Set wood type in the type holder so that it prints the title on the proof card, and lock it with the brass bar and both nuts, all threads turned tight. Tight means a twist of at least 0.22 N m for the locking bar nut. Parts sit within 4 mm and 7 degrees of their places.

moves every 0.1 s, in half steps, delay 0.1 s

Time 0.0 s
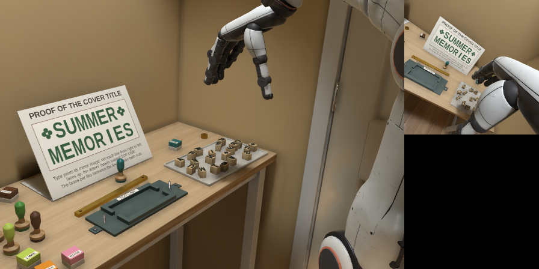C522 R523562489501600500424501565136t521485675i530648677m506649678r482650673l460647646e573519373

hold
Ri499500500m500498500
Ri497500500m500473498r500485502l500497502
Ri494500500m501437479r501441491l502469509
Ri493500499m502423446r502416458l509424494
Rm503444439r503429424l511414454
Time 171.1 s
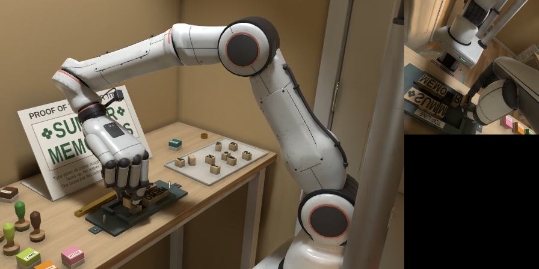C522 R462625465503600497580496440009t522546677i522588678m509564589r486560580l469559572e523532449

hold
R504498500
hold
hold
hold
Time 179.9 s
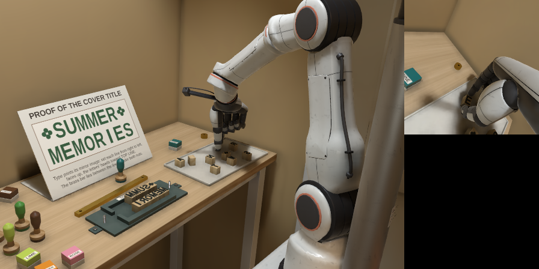C522 R520633570501600504519496598011t521543676i522590678m509562605r486557594l470555585e559521453

Rt500499500i500499500
Rt501503498i501496498m500500499r500500499l500500499
Rt501507497i501492497m500500496r500500496l500500496
Rt501510497i501491497m500500495l501500496
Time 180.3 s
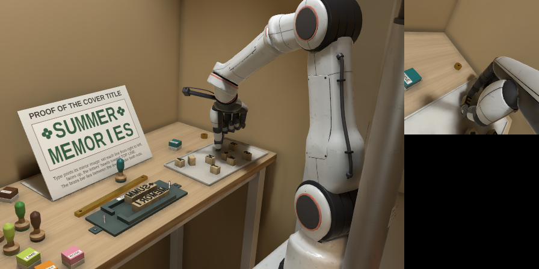C522 R520633570501600504519496598009t522544676i522587678m509562604r486557592l470555583e559521453

Rm500500495r500500496l501501496
Rm500500495r500500496l501501496
Rm500500496r500500496
Rm500500496r500501496l500501497
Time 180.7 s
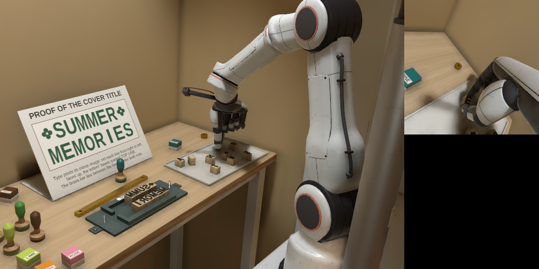C522 R520633570501600504519496598009t522545676i522587677m509562598r486557587l470556579e559521453

R501496498m500500496r500501496l500501497
R501486498
R501474498m500500496r499501496l500501497
R499460497m500500496
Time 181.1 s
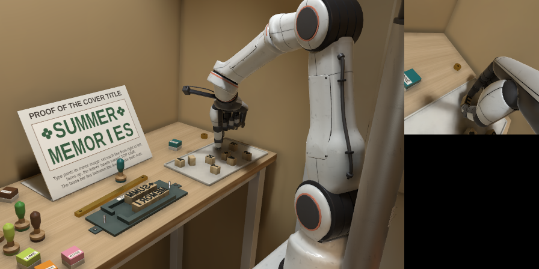C522 R520630570501600505519495598009t522545676i522587678m510562593r486558583l470558575e560520452

R497456494500504500500
R485466478498514499500m500501497r500502498l500501498
R472484456498524499500
R458496432498538499500
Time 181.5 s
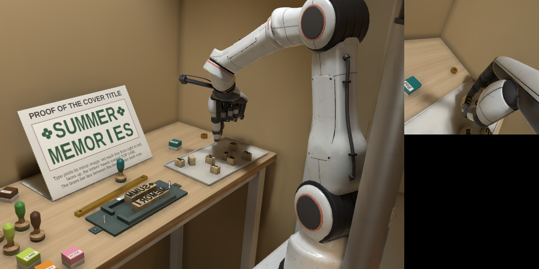C522 R516624565501600504529495596009t522545676i522587678m510563589r486560580l469559572e560519448

R447500415498550499500
R437502404498556499500
R437502404497556498500
R437502404496556500500
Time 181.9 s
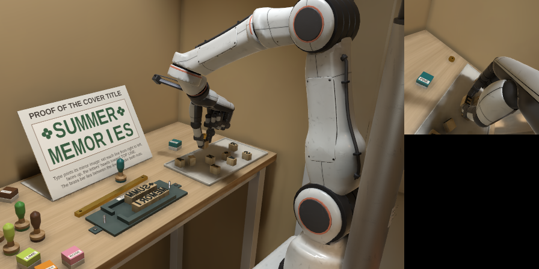C522 R504623546502600505564494577010t522545676i522587678m510563589r486560580l469559572e553520448

R436502402496558500500
R438504403494558499500
R437504404494558499500
R436502402493558501500
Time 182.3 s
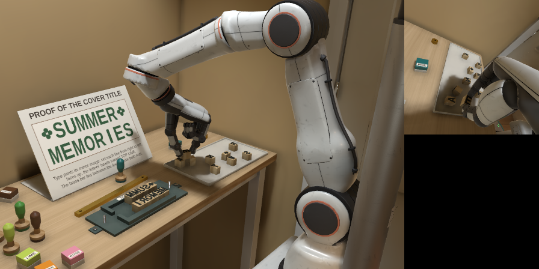C522 R490623526504600504591495542010t522545676i522587678m510563589r486560580l469559572e541524451

R436502402495558501500
R441502406496556500500
R440502404496556500500
R440502404495558501500
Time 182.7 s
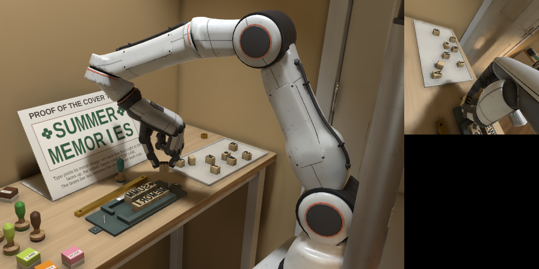C522 R478623507505600502600495505010t522545676i522587678m510563589r486560580l469559572e531529453

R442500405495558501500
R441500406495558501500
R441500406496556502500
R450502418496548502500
